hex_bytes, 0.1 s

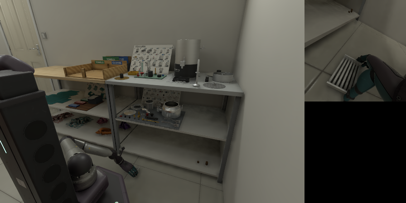R -204 1019 925, 9 97 21, 92 -1 -38, 96, tips 15 -15 122, 21 110 122, 4 108 125, -13 103 122, -28 100 105. Base. Camera 1044, -1 37 93, 100 2 0

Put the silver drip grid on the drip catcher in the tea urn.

816800796800800800051800800800800800800800800800800800800800800800800800800
